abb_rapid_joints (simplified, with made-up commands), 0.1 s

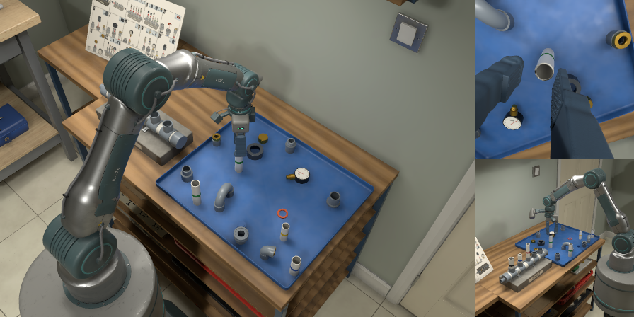R joints 1 31 98 0 51 46, 591 -5 126, 0 0 -100, 72 69 0, 39. Torso joints 96. Base. Camera -138 -607 1209, 48 40 -78, 65 -76 1
MoveAbsJ [0.6,30.7,98.2,0.0,50.8,45.6], v10, fine, tool0;
g_MoveTo 39.2;
Set_torso [96.0];
Set_base [0.0,0.0,0.0];

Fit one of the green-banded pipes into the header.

MoveAbsJ [0.6,31.3,98.3,0.0,50.1,45.6], v30, fine, tool0;
